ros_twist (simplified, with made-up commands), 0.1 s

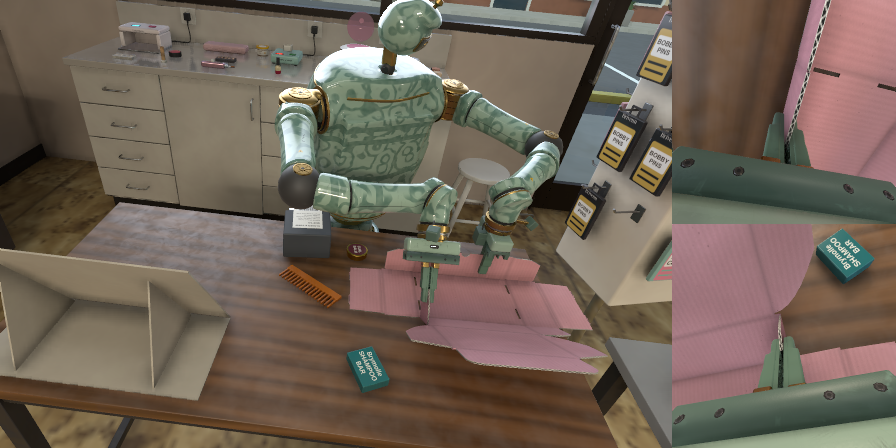R 604 -130 74, 53 -27 -80, -45 -89 0, 2. L 537 93 35, 0 -1 -100, 89 -45 0, 3. Base. Camera 1078 -613 686, -73 38 -57, 41 91 8

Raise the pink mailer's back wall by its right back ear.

right_twist: {linear: {x: -0.033, y: 0.020, z: 0.000}, angular: {x: -0.28, y: -0.57, z: -0.03}}
right_gripper: {position: 0.000}
left_twist: {linear: {x: 0.000, y: 0.000, z: 0.000}, angular: {x: 0.00, y: 0.00, z: 0.00}}
left_gripper: {position: 0.000}
cmd_vel: {linear: {x: 0.000, y: 0.000}, angular: {z: 0.00}}
